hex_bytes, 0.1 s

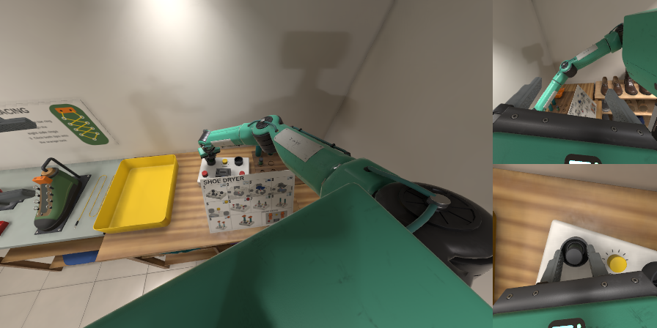R -213 755 634, -13 95 27, 90 0 45, 41. L -351 196 165, 93 10 36, 30 37 -88, 110. Base. Head -27 52. Camera 858, 0 79 61, 100 0 0

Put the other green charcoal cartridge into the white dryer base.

7F181D77580080080093A800800800800800800000800800800800800
